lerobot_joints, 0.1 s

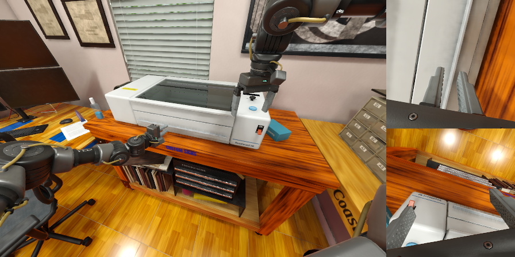R joints -33 147 56 102 -84 44 147, 470 -304 1270, 0 0 -100, 0 100 0, 110. L joints 85 18 -122 78 22 -20 -172, 748 -6 1040, 74 -65 -17, -15 9 -98, 20. Torso joints 778. Camera 135 -21 1488, 78 -19 -60, -24 -97 0
{"right_j1.pos": -33.1, "right_j2.pos": 146.7, "right_j3.pos": 55.8, "right_j4.pos": 102.2, "right_j5.pos": -83.7, "right_j6.pos": 44.4, "right_j7.pos": 147.0, "right_grip.pos": 100, "left_j1.pos": 85.3, "left_j2.pos": 18.0, "left_j3.pos": -121.5, "left_j4.pos": 78.1, "left_j5.pos": 21.9, "left_j6.pos": -19.8, "left_j7.pos": -172.4, "left_grip.pos": 19, "t1.pos": 778.0}

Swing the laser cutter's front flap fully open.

{"right_j1.pos": -33.2, "right_j2.pos": 146.7, "right_j3.pos": 55.7, "right_j4.pos": 102.1, "right_j5.pos": -83.7, "right_j6.pos": 44.4, "right_j7.pos": 146.9, "right_grip.pos": 100, "left_j1.pos": 83.9, "left_j2.pos": 16.5, "left_j3.pos": -121.3, "left_j4.pos": 74.8, "left_j5.pos": 23.3, "left_j6.pos": -18.5, "left_j7.pos": -172.6, "left_grip.pos": 19, "t1.pos": 777.9}
